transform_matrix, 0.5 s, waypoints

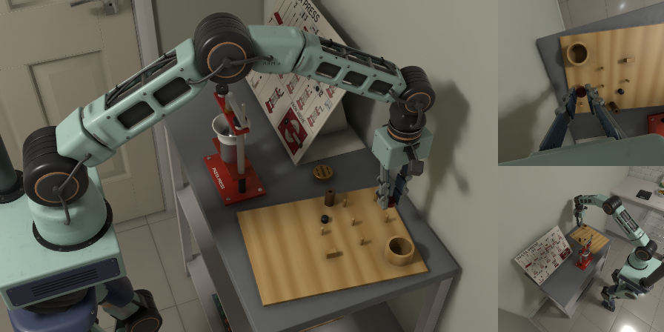R 659 -119 106, 1 0 -100, -100 -2 -1, 23. Base. Camera 82 -848 1089, 24 66 -71, 94 -35 -1
matrix: 0.021 -1.000 0.007 0.659 -1.000 -0.021 -0.003 -0.119 0.003 -0.007 -1.000 0.106; gripper: 0.023
base: 0.000 0.000 0.000

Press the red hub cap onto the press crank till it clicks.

matrix: 0.176 -0.984 -0.005 0.540 -0.984 -0.176 -0.004 0.006 0.003 0.006 -1.000 0.212; gripper: 0.012
